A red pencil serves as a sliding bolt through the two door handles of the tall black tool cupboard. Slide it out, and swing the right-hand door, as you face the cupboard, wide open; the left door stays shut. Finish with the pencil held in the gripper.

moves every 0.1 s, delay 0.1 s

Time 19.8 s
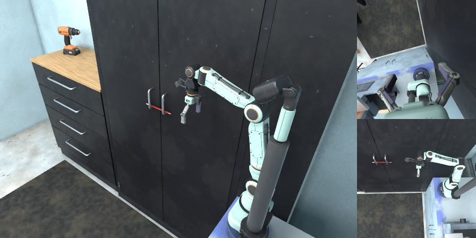C534 R516643468500600500559500581092e566606423

hold
R498503504501504501500
R494507511503511503500
R488514520506520504500
R484519528508527506500
R483524535511533507500
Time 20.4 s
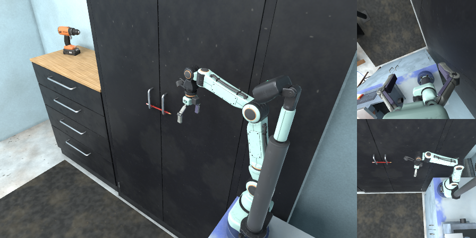C534 R512648475496600507575499566092e563607424

R484526540514538508500
R485527542517540508500
R487526542520539509500
R490525542522538510500
R492523541524537512500
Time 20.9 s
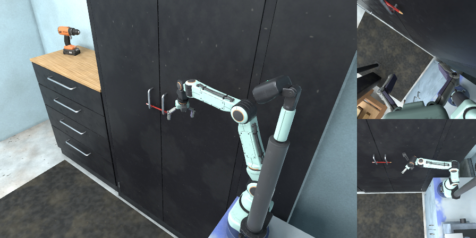C534 R506659492494594533599501515092e556609426

R493521539525535514500
R492518537527531517500
R491516534527527519500
R490514531527523521500
R489513528525519524500
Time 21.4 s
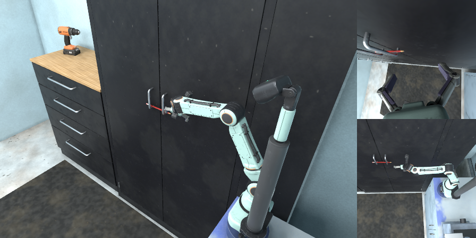C534 R502668509498573569590531470092e548613429

R487512525524514526500
R487511523522510528500
R486511521521506529500
R486511519519502531500
R486511517517499532500
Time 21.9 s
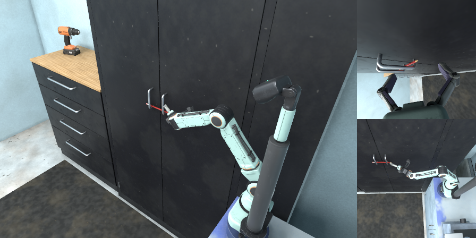C534 R495673520488541590560575473092e540618433

R489511516515496532500
R492510515513494531500
R495509513511492528500
R498507511509492524500
R500505509507493519500
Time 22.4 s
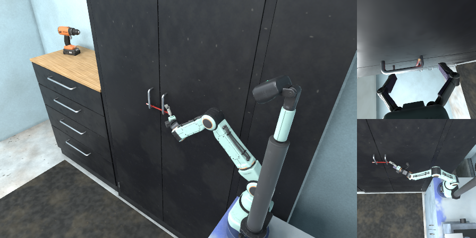C534 R491678528466509594513599496092e533627442

R500504507505494514500
R501503504503496508500
hold
hold
hold
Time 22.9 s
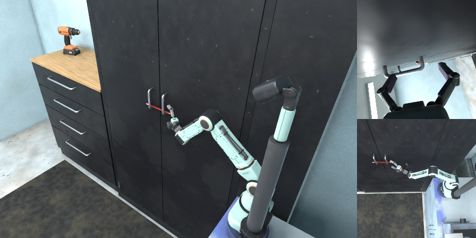C534 R491680530460500592500600500092e533631446

R501502507500500500460
R503503513500500500460
R503503512500500500460
R501502506500500500460
R500501502500500500460
R500500500500500500460
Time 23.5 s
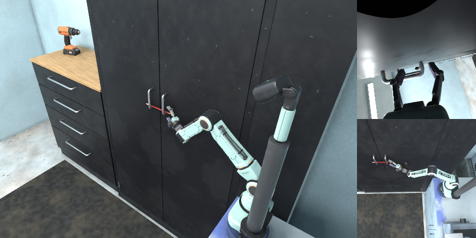C534 R492681533460500592500600500052e533632448

R500499500500500500460
R500499500500500500462
hold
R501500499
R506498495
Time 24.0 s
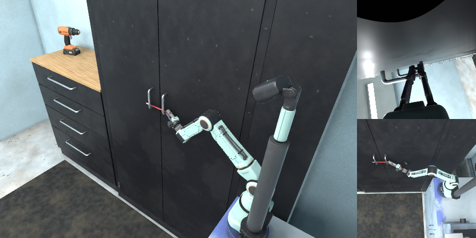C534 R492680533460500592500600500006e533632448

R511495490
R519490484498500497500
R525484479495500494500
R529476477492500490500
R530469476489500486500
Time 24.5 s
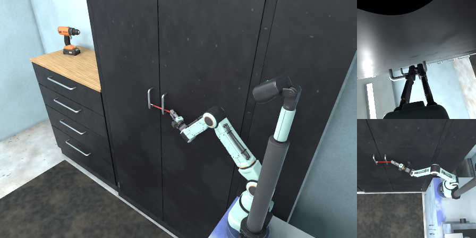C534 R498677528460503592503600498006e538625444

R527467478487500484500
R524467480486500483500
R520466484486500482500
R518463486486500483500
R515462487488499485500
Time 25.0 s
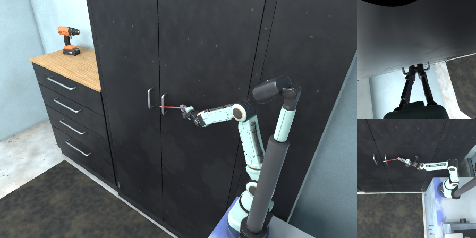C534 R511662519465530589528594479006e559608428

R514464489489499487500
R511471491492500490500
R509478493494500493500
R505488496497500496500
R502494499
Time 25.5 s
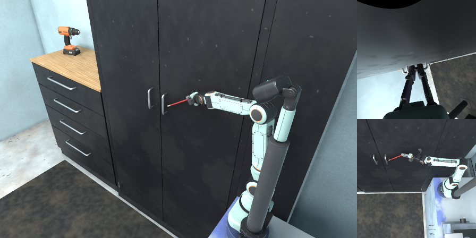C534 R517647514472550582546582466006e569605420

hold
hold
hold
R494506504
R488512509
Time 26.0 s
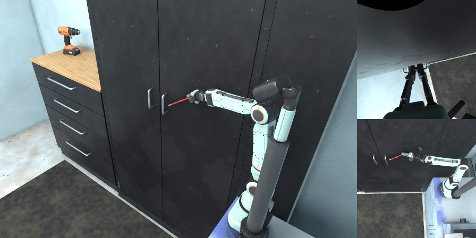C534 R517646514473551582547581465006e569605420

R480518515
R475522520
R470528524
R467531527
R465532527
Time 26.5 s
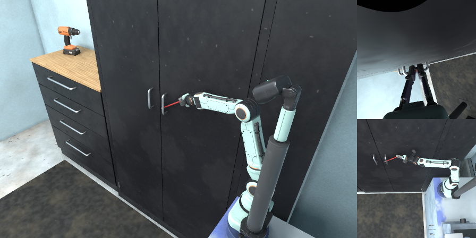C534 R506656522473551582547581465006e559608428

R466531526
R471527523
R476523519
R482516514
R487511509
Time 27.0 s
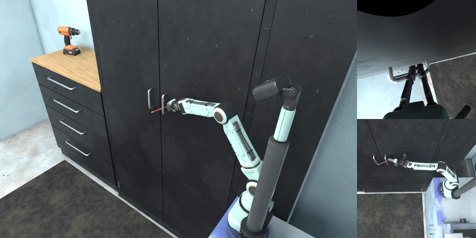C534 R492669533473551582547581465006e544619440

R493506505
R497502501
R497500497500499500500
R495500492500498500500
R493500488500496500500
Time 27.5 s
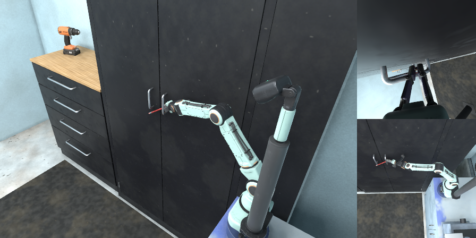C534 R489671533473551582547581466006e541621442

R490500485500494500500
R486500481500493500500
R485499478500492500500
R483499474500491500500
R483499470500490500500
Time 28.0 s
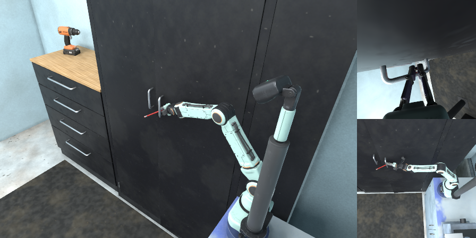C534 R484671525464551578551581471006e543618438

R482500463499488499500
R481499457499487498500
R481498450499485498500
R483497445499483497500
R486496441499482496500
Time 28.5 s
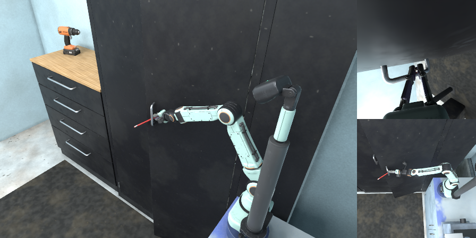C534 R477670506451552570557580481006e546614432

R489496439498482495500
R493495437499482495500
R496494437499481494500
R501494437499481493500
R505494438500481493500
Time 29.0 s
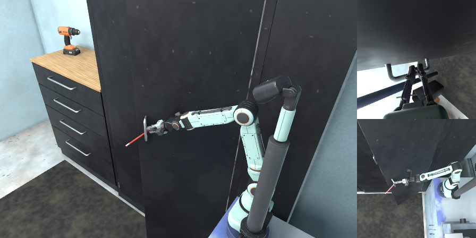C534 R474668477437558552567574498006e557608422

R509494438500482493500
R511494438501482492500
R515493439501482492500
R518493440501481492500
R523494441502481493500
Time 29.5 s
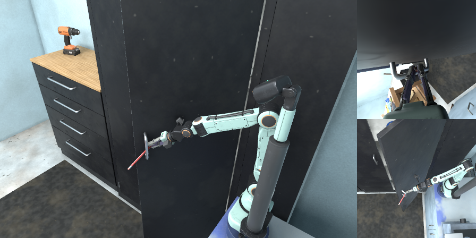C534 R480665448432565533572566520006e572604414

R526495443503481493500
R528495445503481493500
R530495448503482493500
R531495453503484494500e539508495
R531495458502485495500
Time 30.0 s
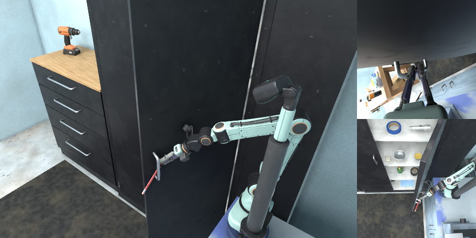C534 R495662421432572514568556547006e594606407

R529496465502487496500
R526496471502488497500
R522497476502490497500
R519498481501492498500
R515499486501494499500
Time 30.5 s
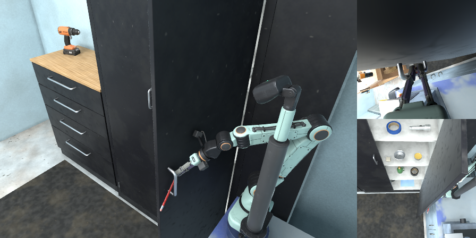C534 R507660408433574505561551560006e606610407

R511499490500495499500
R507499495
R503499498500499500500
hold
hold
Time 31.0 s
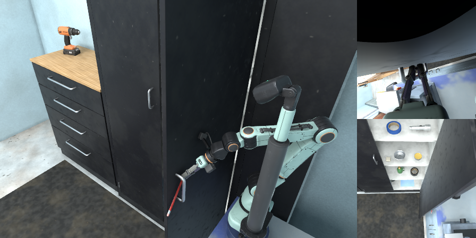C534 R511660405434575502558550564006e611612407

hold
R505493501
R511485502499499500500
R515475507499499501500
R517469514498499502500
R520463521497500503500
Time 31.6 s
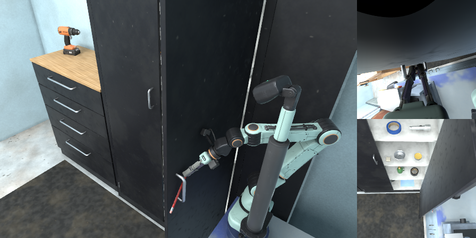C534 R514655406433575501558551564006e615615407

R523459525496500504500
R527458524496500504500
R530460520496500503500
R531466511498500502500
R530473502
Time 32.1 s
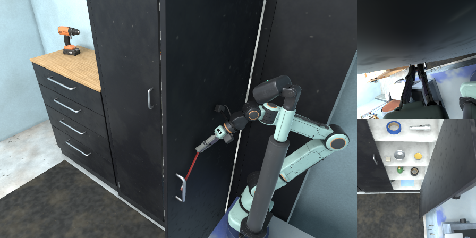C534 R527635417429570496554558560006e626623410

R525481497
R519487495
R511493497
R504497498
hold
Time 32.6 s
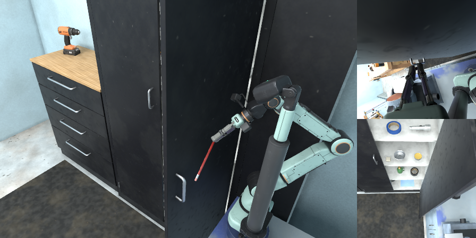C534 R536628416429570496554559561006e630626410

hold
hold
hold
hold
hold
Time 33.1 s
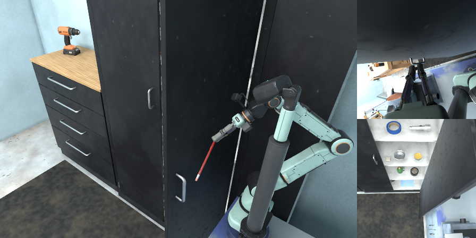C534 R536627416429570496554559561006e630626410

hold
hold
hold
hold
hold
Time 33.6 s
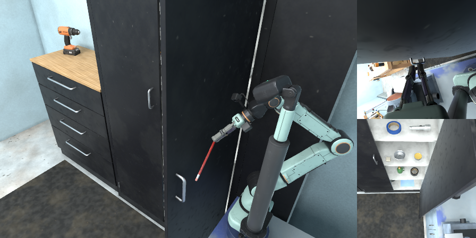C534 R536627416429570496554559561006e630626410

done
